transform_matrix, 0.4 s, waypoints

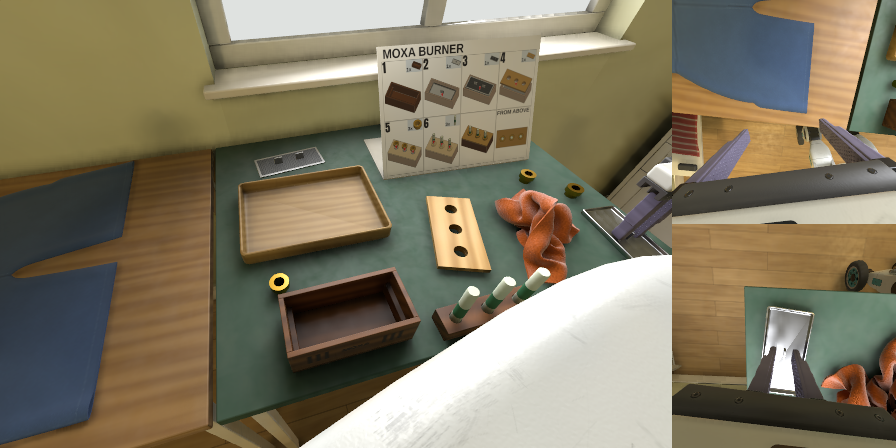R 179 -777 819, 0 0 -100, 35 94 0, 28. L 400 300 1013, 0 0 -100, 0 -100 0, 128. Base. Head -30 48. Camera 138 -40 1291, 58 -34 -74, -50 -87 0
right matrix: -0.938 0.347 -0.001 0.179 0.347 0.938 0.001 -0.777 0.001 0.001 -1.000 0.819; gripper: 0.028
left matrix: 1.000 0.001 0.000 0.400 0.001 -1.000 0.000 0.300 0.000 0.000 -1.000 1.013; gripper: 0.128
base: 0.000 0.000 0.000
head: -0.525 0.837

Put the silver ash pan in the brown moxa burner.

right matrix: -0.938 0.348 -0.001 0.179 0.348 0.938 0.001 -0.777 0.001 0.001 -1.000 0.819; gripper: 0.000
